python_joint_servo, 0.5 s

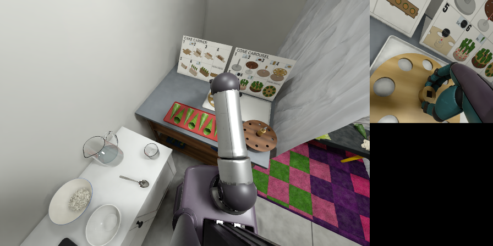R joints -13 65 -21 68 -12 20 50, 744 -40 28, 0 -1 -100, 85 -53 0, 25, tips 15 26 124, 25 67 125, 6 65 125, -10 41 57, -21 41 53. Torso joints 708. Base. Head 8 58. Camera 12 164 759, 52 7 -85, 14 -99 0
arm.servo_j([-0.220, 1.131, -0.372, 1.182, -0.207, 0.347, 0.875])
arm.gripper.move(0.025)
arm.move_thumb(0.015, 0.026, 0.124)
arm.move_index(0.025, 0.067, 0.125)
arm.move_middle(0.006, 0.065, 0.125)
arm.move_ring(-0.010, 0.041, 0.057)
arm.move_little(-0.021, 0.041, 0.053)
torso.move(0.708)
base.move(0.000, 0.000, 0.000)
head.move(0.141, 1.012)

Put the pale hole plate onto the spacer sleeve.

arm.servo_j([-0.234, 0.872, -0.380, 1.438, -0.230, 0.317, 0.810])
arm.gripper.move(0.010)
arm.move_thumb(0.019, 0.058, 0.112)
arm.move_index(0.022, 0.049, 0.119)
arm.move_middle(0.006, 0.050, 0.119)
arm.move_ring(-0.010, 0.044, 0.055)
arm.move_little(-0.021, 0.042, 0.051)
